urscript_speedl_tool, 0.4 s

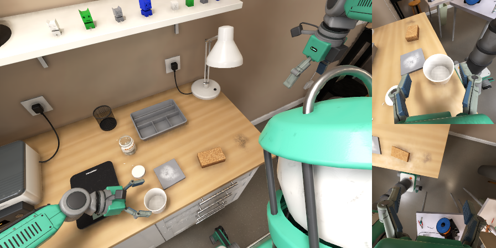R 352 370 460, 0 100 0, 89 0 45, 116. L -141 672 210, 78 57 27, 33 0 -94, 97. Base. Camera 1655, 0 79 62, 100 0 0

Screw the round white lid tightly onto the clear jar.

speedl(in_tool([0.002, 0.002, 0.001, 0.00, 0.00, 0.00]), a=5) # right
rq_move(0) # right
speedl(in_tool([-0.005, -0.190, -0.012, 0.20, -1.31, -0.28]), a=5) # left
rq_move(42) # left
set_base([0.000, 0.000, 0.000])
